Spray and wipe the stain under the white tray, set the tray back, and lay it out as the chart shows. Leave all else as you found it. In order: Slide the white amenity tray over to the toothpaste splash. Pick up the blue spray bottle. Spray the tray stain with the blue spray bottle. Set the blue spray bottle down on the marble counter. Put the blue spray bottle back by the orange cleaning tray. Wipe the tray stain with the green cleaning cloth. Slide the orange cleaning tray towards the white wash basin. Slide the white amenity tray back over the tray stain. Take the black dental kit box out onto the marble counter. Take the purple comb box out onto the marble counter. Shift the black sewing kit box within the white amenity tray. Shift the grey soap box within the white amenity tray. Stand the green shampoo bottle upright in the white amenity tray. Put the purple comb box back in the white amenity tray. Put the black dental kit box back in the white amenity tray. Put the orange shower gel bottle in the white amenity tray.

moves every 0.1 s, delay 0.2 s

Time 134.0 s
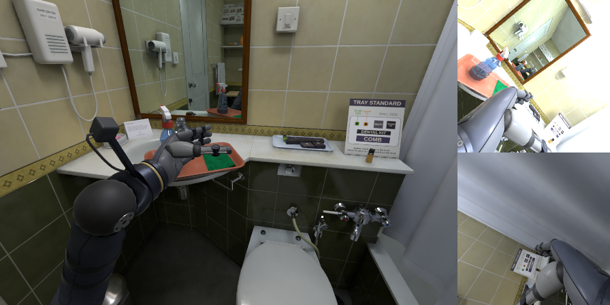C524 R602512316495495600599514505096t515488623i521606624m504606625r487607622l472604602e633557233 L490533344592492538538503407096t515512623i521394624m504394625r487393622l472396602e421610299 E509525

hold
Rm500498500
Ri498500500m500481499r500489501l500498501
Ri496500500m500456485r500458494l502476507
Ri495500500m502444462r502436467l506446496
Rm502457456r503447447l507438468
Ri498500500m502481467r502476454l504461454
Rr501496475l502487462
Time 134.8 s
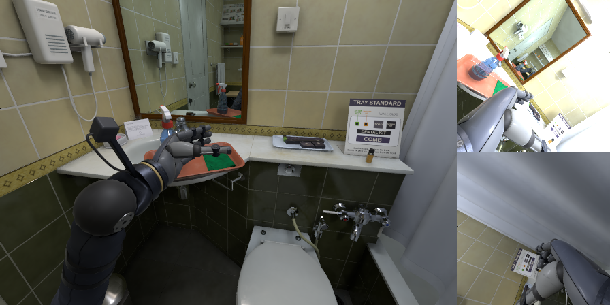C524 R602512316495495600599514505073t515488623i516605624m505548592r489543592l477552599e633557233 L490533344592493538538503407096t515512623i521394624m504394625r487393622l472396602e421610299 E509525

Rm500499493l500501484
Rm500500496r500500498l501500495
R500498500r500500498 L500498500
R500492500l500500498e500492500 L500492500e500492500
R500484500e500483499 L500484500e500484499
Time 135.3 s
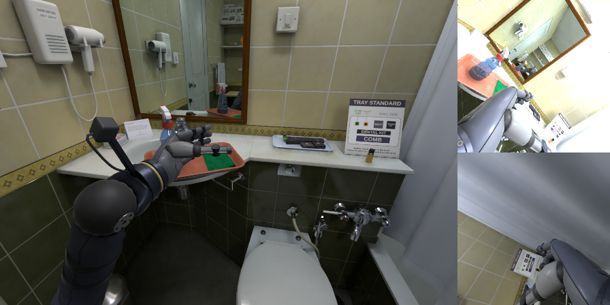C524 R602511316495495600599514505072t515488623i516605624m506544575r490540567l479539561e633557233 L490533344592493538538503407096t515512623i521394624m504394625r487393622l472396602e421610300 E509525

R499477499l500500499e500478501 L500477499e500478500
R499473499e499477504 L500473499e501474504
R500475500e499478503 L500474500e501475504
R500479501e500479500 L500479501e500479500
R500478500e500479500 L500479500e500479500
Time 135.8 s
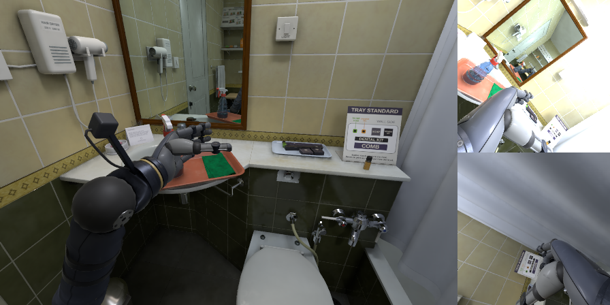C524 R602510316495495600599514505072t515488623i516605624m506544575r490540566l478539560e633557234 L490531344592493538538503407096t515512623i521394624m504394625r487393622l472396602e421609301 E509525

R500479499e500479499 L499480499e500480499
R500480500e500479500 L499479500e500480500
R500481500e500480499 L500480500e500480500
R500483500e501481497 L500483500e499483497
R500490500e501485495 L500490500e498489494
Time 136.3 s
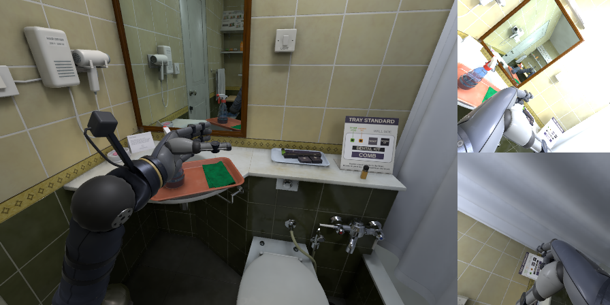C524 R602510316495495600599514505072t515488623i516605624m506544575r490540566l478539560e633557234 L490531344592493538538503407096t515512623i521394624m504394625r487393622l472396602e421609301 E509525

hold
hold
hold
hold
hold
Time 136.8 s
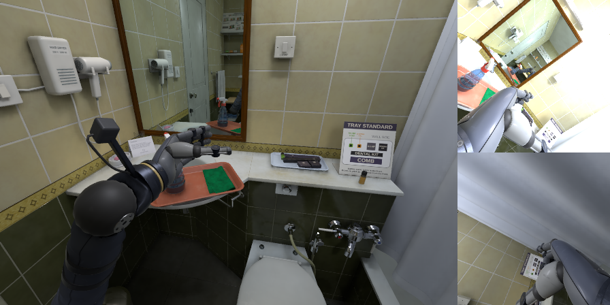C524 R602512316495496600599514505072t515488623i516605624m506544575r490540566l478539560e633557232 L490533344592493538538503407096t515512623i521394624m504394625r487393622l472396602e421610299 E509525

B500500502
B500500508
L500500500 B500500519
R499499500 B500500530
R498499501 L498500500 B500500540
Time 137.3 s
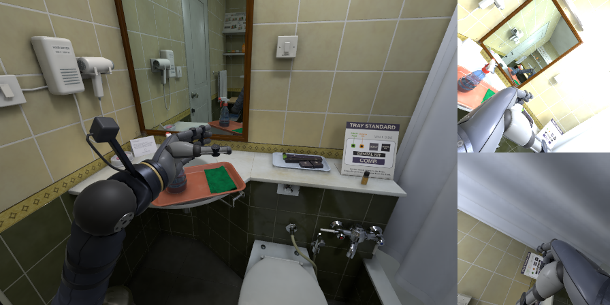C524 R602512316495495600599514505072t515488623i516605624m506544575r490540566l478539560e633557233 L490533344592493538538503407096t515512623i521394624m504394625r487393622l472396602e420610299 E509525

B500500548
B500500556
R499500500 L499500500 B500500563
B500500569
B500500573
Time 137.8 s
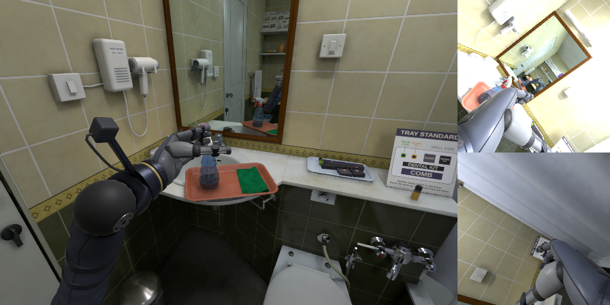C524 R602512316495495600599514505072t515488623i516605624m506544575r490540566l478539560e633557233 L490533344592493538538503407096t515512623i521394624m504394625r487393622l472396602e420610299 E509525

R499499500 B500500577
B500500579
L499499499 B500500580
B500500578
B500500576
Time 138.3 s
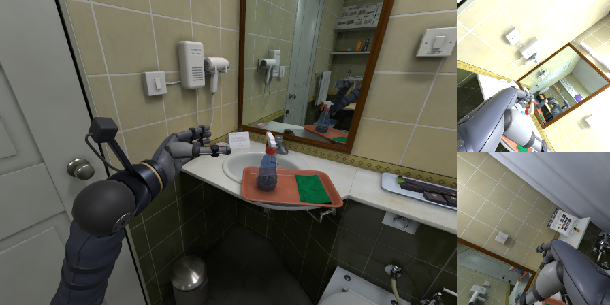C524 R602512316495495600599514505072t515488623i516605624m506544575r490540566l478539560e633557233 L490533344592493538538503407096t515512623i521394624m504394625r487393622l472396602e420610299 E509525

R500500500 L500500500 B500500573
B500500568
B500500561
B500500554
B500500546
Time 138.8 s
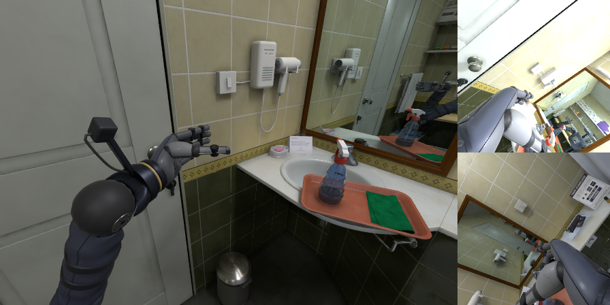C524 R602512317495495600599514505072t515488623i516605624m506544575r490540566l478539560e633557233 L490533344592493538538503407096t515512623i521394624m504394625r487393622l472396602e420610299 E509525

R501500498 L501500499 B500500537
B500500527
L502499500 B500500517
R501499499 L502499500
hold
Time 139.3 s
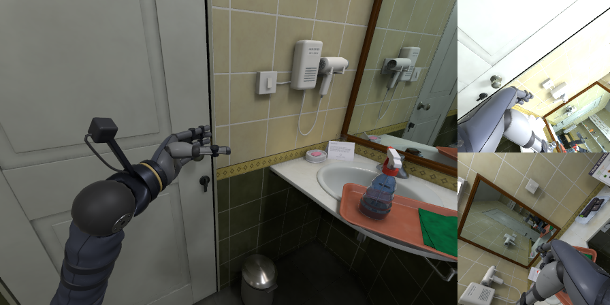C524 R602512316495495600599514505072t515488623i516605624m506544575r490540566l478539560e633557233 L490533344592492538538503407096t515512623i521394624m504394625r487393622l472396602e421610299 E509525

R501500499
hold
hold
hold
L502511504497502501500
L503525508494503501500
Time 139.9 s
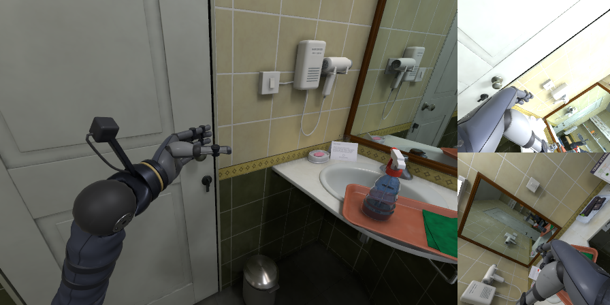C524 R602512316495495600599514505072t515488623i516605624m506544575r490540566l478539560e633557233 L490533344592493538538503407096t515512623i521394624m504394625r487393622l472396602e421610299 E509525

L504540513491505502500
L505550516489507502500
L505555515488507501500e485517473
L504556513488507501500e484515472
L503556509489506500500e486514472
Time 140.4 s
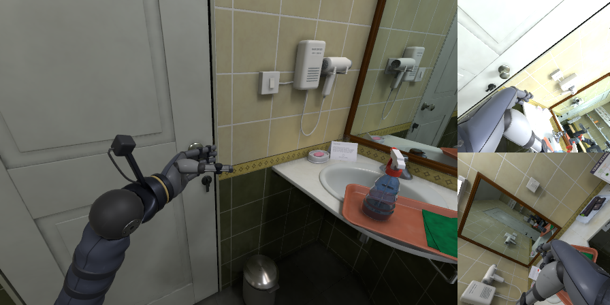C524 R602512316495495600599514505072t515488623i516605624m506544575r490540566l478539560e633557233 L493552349596500530529490405096t515512623i521394624m504394625r487393622l472396602e415619288 E509525

L501556506489505499500
L499560504488505498500
L497563501488505497500
L494564498488503496500
L492564495488502496500
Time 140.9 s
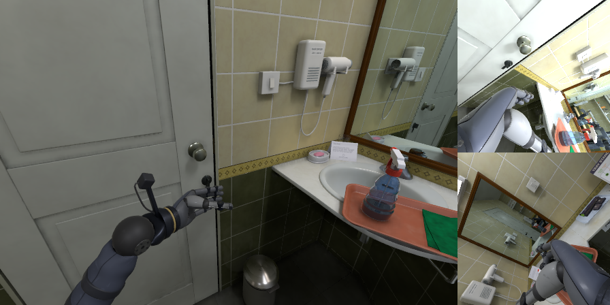C524 R602512316495495600599514505072t515488623i516605624m506544575r490540566l478539560e633557233 L494584353598504518519468407096t515512623i521394624m504394625r487393622l472396602e408626272 E509525

L490563491488501495500e486504465
L489562488489499495500e486502466
L487562484489498496500
L485561482489497496500
L483559479490496496500
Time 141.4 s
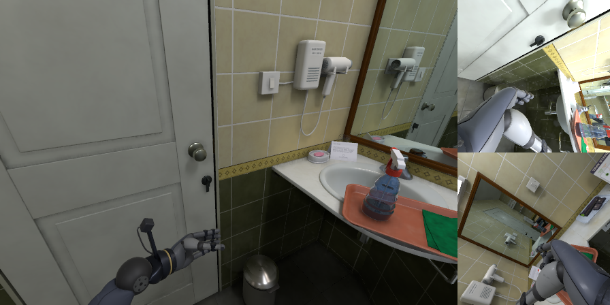C524 R602512316495495600599514505072t515488623i516605624m506544575r490540566l478539560e633557233 L489619348599499516513448416096t515512623i521394624m504394625r487393622l472396602e401628253 E509525

L481557477490495496500
L480556474490494497500
L479554471490493498500
L478552469490493499500
L477550467490493499500
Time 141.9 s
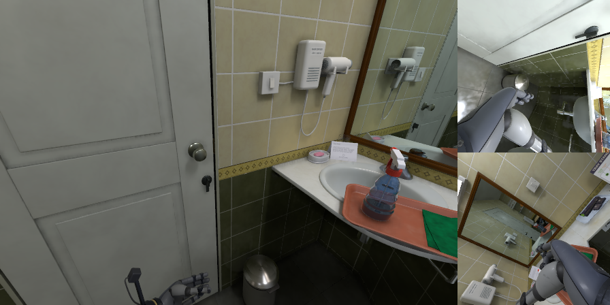C524 R602512316495495600599514505072t515488623i516605624m506544575r490540566l478539560e633557233 L478650336597497526516431429096t515512623i521394624m504394625r487393622l472396602e395626236 E509525

L476548464490492500500
L475546462491492501500
L475544460491492501500
L474542459491491502500
L474539456491491503500
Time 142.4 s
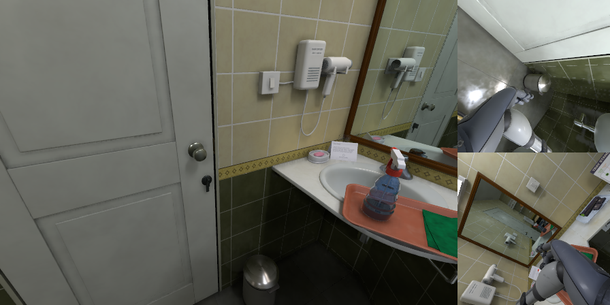C524 R602512316495495600599514505072t515488623i516605624m506544575r490540566l478539560e633557233 L465677318592502540526420445096t515512623i521394624m504394625r487393622l472396602e389620224 E509525

L474536454491492503500
L474533456491493503500
L476529460492493503500
L482522469494494503500
L489515478496496502500
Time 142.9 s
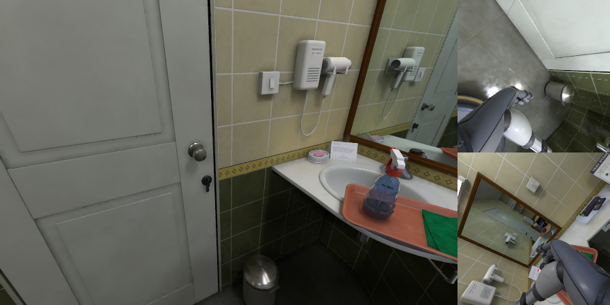C524 R602512316495495600599514505072t515488623i516605624m506544575r490540566l478539560e633557233 L450697295584515552537414464096t515512623i521394624m504394625r487393622l472396602e385613215 E509525

L494508489498498501500
hold
hold
hold
hold
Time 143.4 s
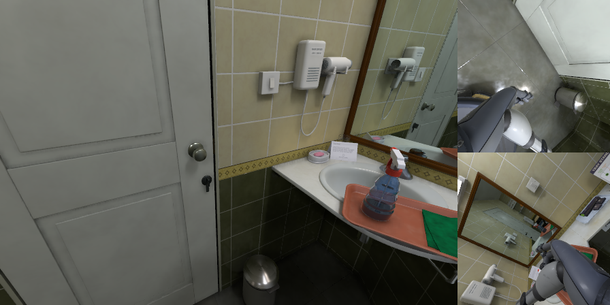C524 R602512316495495600599514505072t515488623i516605624m506544575r490540566l478539560e633557233 L445703287581520555541414471096t515512623i521394624m504394625r487393622l472396602e386613212 E509525

hold
R500501501499499500500
R499503502498499501500
R499505503498499501500
R499506504497498501500
R499507504496497502500
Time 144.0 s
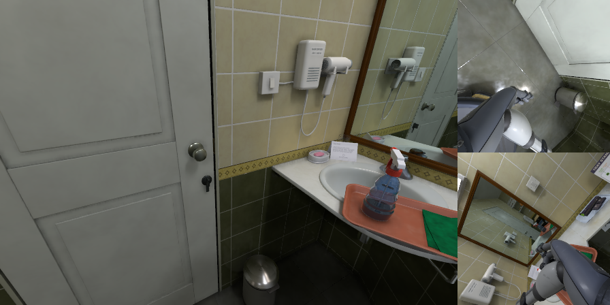C524 R602513317494497600599515506072t515488623i516605624m506544575r490540566l478539560e633557233 L445703287581520555541414471096t515512623i521394624m504394625r487393622l472396602e386613212 E509525

R498509505495496503500
R498511506494495503500e501499495
R497512506494495503500e501498494
R497513506493495504500e502498495
R496514506492494505500e501499494 Le501501497
